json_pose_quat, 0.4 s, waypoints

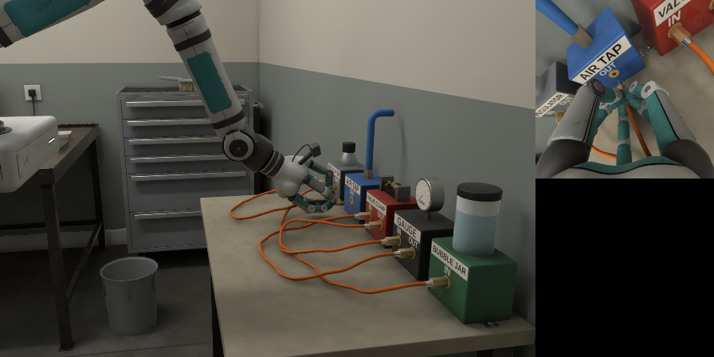R 750 138 44, 82 -2 -57, -57 0 -82, 5, tips 0 -10 140, 10 -5 143, 8 7 142, -8 7 143, -10 -4 143. Base. Camera 410 -897 384, 18 95 -26, 98 -19 0
{"arm": {"position": [0.750, 0.138, 0.044], "rotation": [0.321, -0.622, 0.632, -0.333], "gripper": 0.005, "thumb": [0.000, -0.010, 0.140], "index": [0.010, -0.005, 0.143], "middle": [0.008, 0.007, 0.142], "ring": [-0.008, 0.007, 0.143], "little": [-0.010, -0.004, 0.143]}, "base": [0.000, 0.000, 0.000]}

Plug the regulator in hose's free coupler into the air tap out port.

{"arm": {"position": [0.758, 0.139, 0.045], "rotation": [0.347, -0.613, 0.617, -0.352], "gripper": 0.023, "thumb": [0.000, 0.008, 0.125], "index": [-0.025, 0.008, 0.108], "middle": [-0.015, -0.021, 0.109], "ring": [0.015, -0.020, 0.109], "little": [0.025, 0.009, 0.108]}}
